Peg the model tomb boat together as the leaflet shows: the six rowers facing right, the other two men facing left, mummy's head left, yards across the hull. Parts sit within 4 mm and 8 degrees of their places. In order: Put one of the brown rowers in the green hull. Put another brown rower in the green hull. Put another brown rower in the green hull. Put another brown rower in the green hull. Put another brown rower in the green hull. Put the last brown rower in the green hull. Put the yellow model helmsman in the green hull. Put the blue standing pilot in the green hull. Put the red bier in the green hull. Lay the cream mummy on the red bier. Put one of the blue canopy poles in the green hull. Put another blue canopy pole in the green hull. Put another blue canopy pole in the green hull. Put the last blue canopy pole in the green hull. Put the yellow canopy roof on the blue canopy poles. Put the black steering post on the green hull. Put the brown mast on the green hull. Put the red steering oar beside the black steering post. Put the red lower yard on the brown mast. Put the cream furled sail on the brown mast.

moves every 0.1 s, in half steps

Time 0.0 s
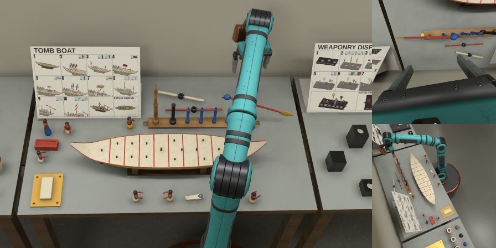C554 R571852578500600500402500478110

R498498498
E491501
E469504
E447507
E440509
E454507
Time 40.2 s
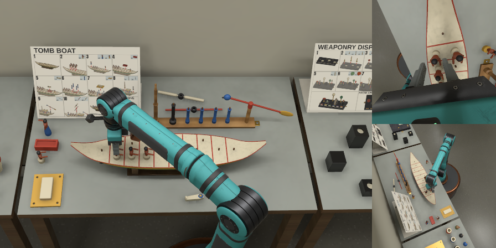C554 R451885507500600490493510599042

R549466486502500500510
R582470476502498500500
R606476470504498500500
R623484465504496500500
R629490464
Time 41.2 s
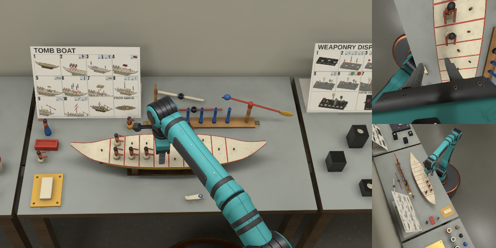C554 R494880495499600494489506599052

R637518461504496498500
R635524461
R631528464504498497500
R623534465504498497500
R617538467504498497500
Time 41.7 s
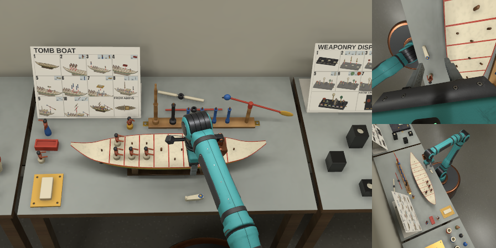C554 R521885488499600496487504599052

R609540470504496499500
R603538471
R598538475
R595538475503498496500
R592540477505498497500
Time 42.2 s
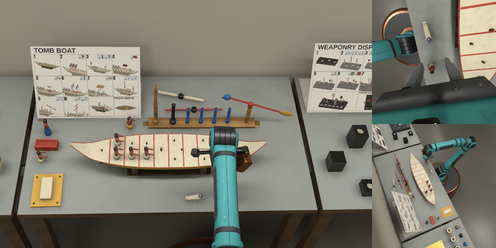C554 R542893482498600498485501599052

R586540479
R574540481
R557536487
R536530491500498498500
R521522497
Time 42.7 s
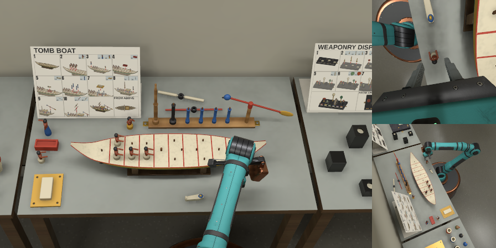C554 R555901479499600500484500599052

R508516499
R504508501500500498500
hold
R502500500
hold
hold
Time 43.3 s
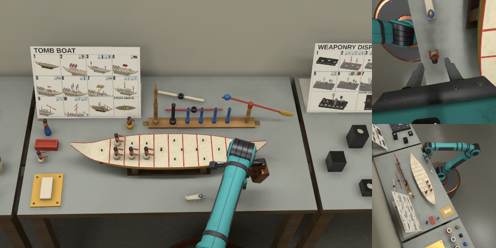C554 R556903478500600500484500599052

hold
hold
R500500502
hold
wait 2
R502514502
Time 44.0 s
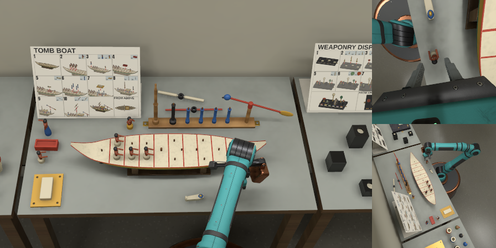C554 R556903479500600500484500599052

R502530502
R502554502
R502568500
R502566500500498498500
R502554500
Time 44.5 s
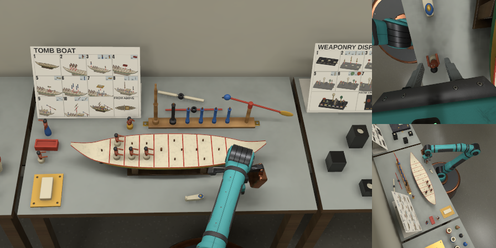C554 R556914479500600500483500599052

R502534500
R502518500500500500460
R500506500500500500460
R500502500500500500460
R500500500500500500471
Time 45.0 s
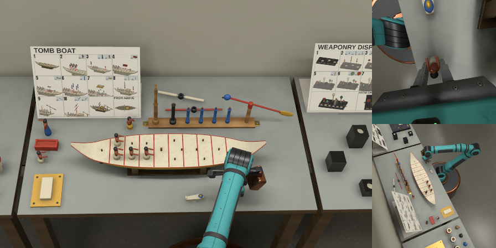C554 R556917479500600500483500599028

R502498500
R502492500
R500482500500498500500
R498470502500486500500
R491456505500470500500
R475438516500444500500
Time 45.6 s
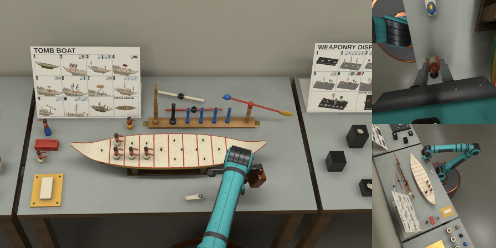C554 R556914479501600500477500597028

R454424528500424502500
R441424533499416502500
R438436535499422502500
R449454530499438502500
R459468524500454503500
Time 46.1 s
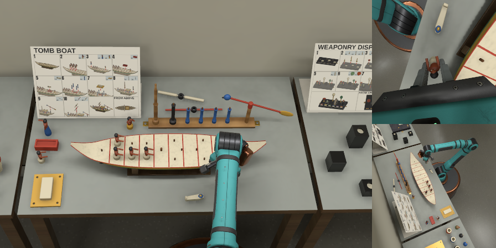C554 R546900485501600500432501573028

R460474523500456503500
R451470527501450501500
R431460540500428500500
R412450552501408502500
R394446560499392503500
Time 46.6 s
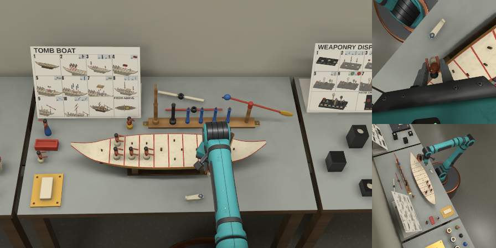C554 R534893491501600500408501538028

R384446566499384503500
R378450567499382502500
R377456567500380502500
R375466569500380502500
R374474570499380502500
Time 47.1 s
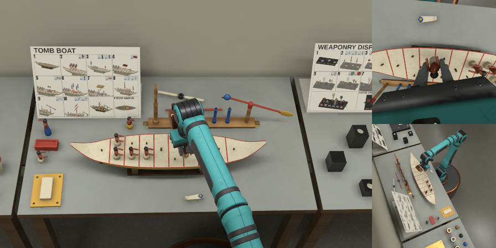C554 R511884505501600500409501458028

R372484571499382502500
R372494570499382502500
R377506567500386503500
R386518562500392503500
R412530547501408502500
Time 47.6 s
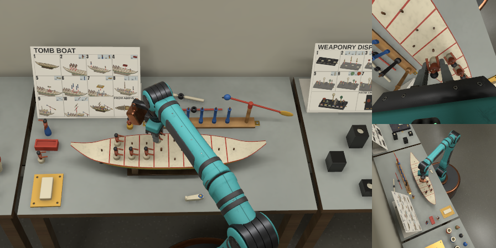C554 R485883519500600500468500405028

R437540533501426502500
R465538517500452502500
R485530507500472502500
R496518500
R500510500500494500500
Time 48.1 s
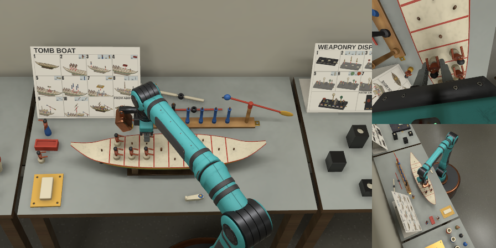C554 R477890523499600500503500400028

hold
hold
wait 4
R500496496
hold
hold
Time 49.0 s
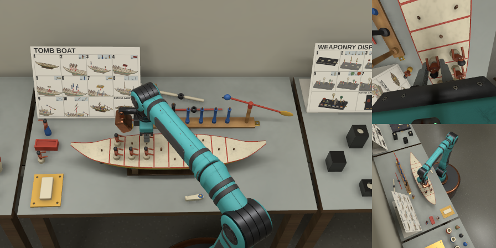C554 R477890523500600500504500400028

R502498496
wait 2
R502506498502500500500
R500514498
R500520498
R500520498502500498500
